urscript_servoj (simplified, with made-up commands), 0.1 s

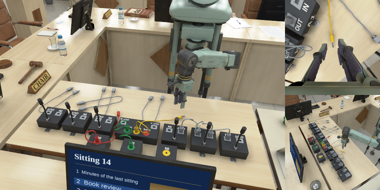R joints -37 109 76 80 72 106 7, 770 -57 110, 0 -1 -100, -82 -57 1, 29. Torso joints 482. Base. Camera 1696 -80 827, -79 -14 -60, -19 98 1
servoj([-0.6514, 1.9024, 1.3291, 1.4035, 1.2618, 1.8439, 0.1249])
rq_move(194)
set_torso([0.482])
set_base([0.000, 0.000, 0.0000])

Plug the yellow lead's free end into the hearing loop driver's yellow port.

servoj([-0.6411, 1.8945, 1.3480, 1.3980, 1.2677, 1.8396, 0.1012])
set_base([0.000, 0.000, 0.0001])
